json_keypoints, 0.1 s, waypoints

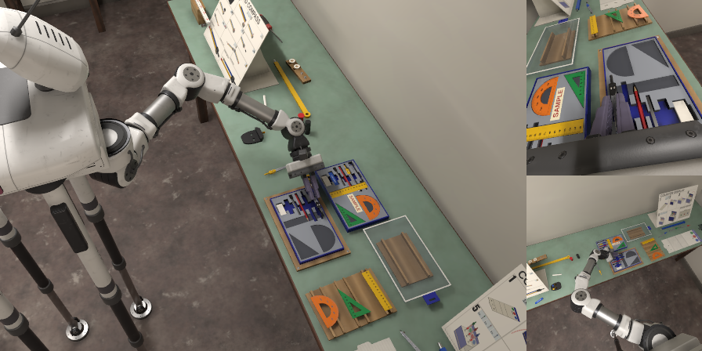R 797 -86 841, 2 -81 -59, -100 -2 0, 9. Base. Camera 322 -977 2186, 20 59 -78, 94 -34 -1
{"arm": {"points": [794.9, 11.0, 912.0, 811.7, -85.7, 841.4, 783.1, -86.4, 841.3]}, "base": [0.0, 0.0, 0.000]}

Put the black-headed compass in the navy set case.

{"arm": {"points": [800.3, 10.4, 899.1, 814.4, -86.1, 827.8, 786.4, -86.0, 827.7]}, "base": [-0.3, -0.4, 0.000]}
